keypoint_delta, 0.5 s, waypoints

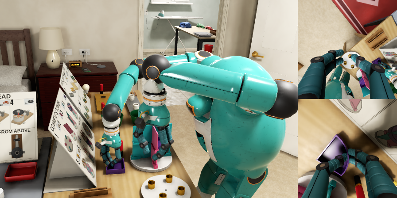R -135 704 1029, -1 100 0, -81 -1 59, 0, tips 0 -5 144, 12 8 146, -12 8 146. L 22 424 681, -1 100 1, -85 -1 53, 18, tips 0 18 146, 12 -17 146, -12 -17 146. Base. Camera 1524, 1 37 93, 100 -3 0

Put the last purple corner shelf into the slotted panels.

R501447500504500497497500502t500524484i500479489m500480490 L500500500497500503504500498t500501499i500500500m500500500
